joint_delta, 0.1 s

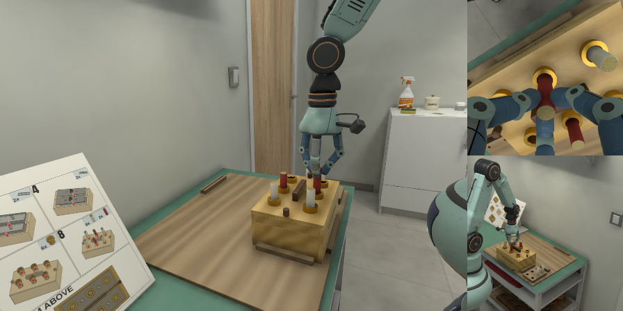R joints -27 14 132 -2 30 -17, 309 165 175, 0 2 -100, 69 73 1, 13, tips 0 -13 146, 12 7 146, -14 8 146. Torso joints 314. Base. Camera 42 701 399, 68 -66 -30, -71 -71 -5

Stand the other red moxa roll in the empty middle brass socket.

R501527506497467502487t500508497i490494495m510495495 B500500500
